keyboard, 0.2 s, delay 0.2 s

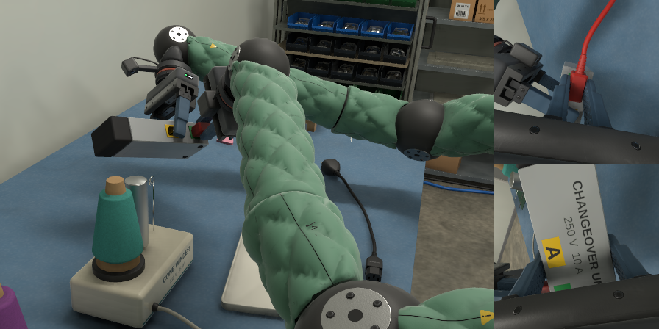R -122 383 960, 1 60 -80, -60 64 48, 71. L -54 357 960, -39 68 61, 28 73 -63, 18. Camera 529, 2 40 91, 100 -5 0

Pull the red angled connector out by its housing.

R> f1 x10 L> d1 r2 s2 e1 l1 x17
